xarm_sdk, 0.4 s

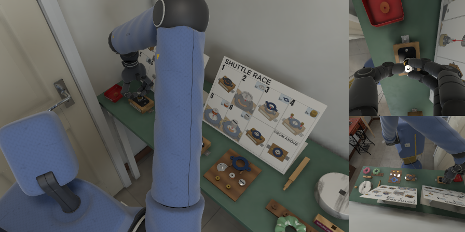R 655 222 70, 0 0 -100, 86 -51 0, 6, tips 0 -16 158, 15 13 159, -15 13 159. Base. Camera -47 -351 930, 57 32 -76, 42 -90 -6
arm.set_servo_cartesian([654.7, 222.0, 70.0, 180.0, -0.2, 59.5])
arm.set_gripper_position(33)
arm.move_thumb(0.0, -15.6, 157.8)
arm.move_index(15.2, 12.5, 159.5)
arm.move_middle(-15.2, 13.2, 159.4)
base.move(0.0, 0.0, 0.0)

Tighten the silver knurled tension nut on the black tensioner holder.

arm.set_servo_cartesian([657.0, 223.3, 71.2, 179.8, -0.2, 9.2])
arm.set_gripper_position(0)
arm.move_thumb(0.0, -12.3, 156.0)
arm.move_index(15.2, 9.5, 158.4)
arm.move_middle(-15.2, 8.6, 157.7)
base.move(0.0, 0.1, 0.0)
